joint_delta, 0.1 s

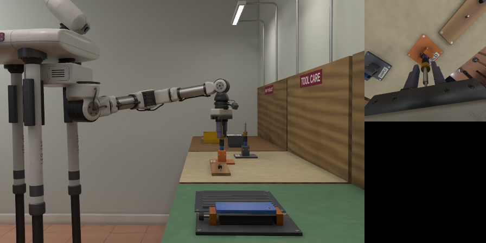R joints -65 96 83 75 85 98 20, 779 279 127, 0 -1 -100, -51 -86 1, 31. Torso joints 593. Camera 868 -1431 255, -16 99 -4, 99 16 -1

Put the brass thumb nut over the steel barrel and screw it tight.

R499507509503495493223500
